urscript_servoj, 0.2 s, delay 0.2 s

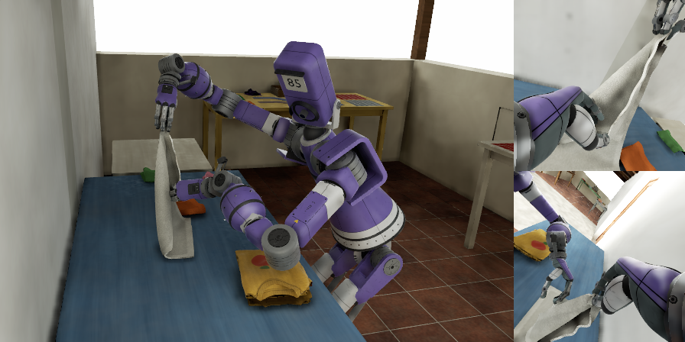R joints 139 44 -73 73 120 -86 -43, 556 -162 1191, 14 6 -99, 17 98 9, 0, tips 17 41 123, 23 56 125, 4 56 126, -13 50 122. L joints 85 31 -63 120 32 -51 106, 504 -107 985, 0 -87 -50, -100 0 0, 28, tips 15 -25 124, 21 -68 125, 4 -68 125, -13 -69 122. Torso joints 376. Base. Camera 689 1336 1560, -27 -91 -32, -96 27 5
servoj([2.4229, 0.7631, -1.2808, 1.2798, 2.0980, -1.5063, -0.7462]) # right
rq_move(255) # right
set_thumb([0.017, 0.041, 0.123]) # right
set_index([0.023, 0.056, 0.125]) # right
set_middle([0.004, 0.056, 0.126]) # right
set_ring([-0.013, 0.050, 0.122]) # right
servoj([1.4836, 0.5452, -1.1069, 2.0879, 0.5555, -0.8863, 1.8556]) # left
rq_move(181) # left
set_thumb([0.015, -0.025, 0.124]) # left
set_index([0.021, -0.068, 0.125]) # left
set_middle([0.004, -0.068, 0.125]) # left
set_ring([-0.013, -0.069, 0.122]) # left
set_torso([0.376])
set_base([0.000, 0.000, 0.0000])

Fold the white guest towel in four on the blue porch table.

servoj([2.4263, 0.7620, -1.2799, 1.2774, 2.0982, -1.5087, -0.7454]) # right
set_thumb([0.019, 0.068, 0.110]) # right
set_index([0.019, 0.039, 0.118]) # right
set_middle([0.005, 0.046, 0.121]) # right
servoj([1.4907, 0.4784, -1.1431, 2.0414, 0.5115, -0.8937, 1.8712]) # left
set_thumb([0.015, -0.025, 0.125]) # left
set_torso([0.374])
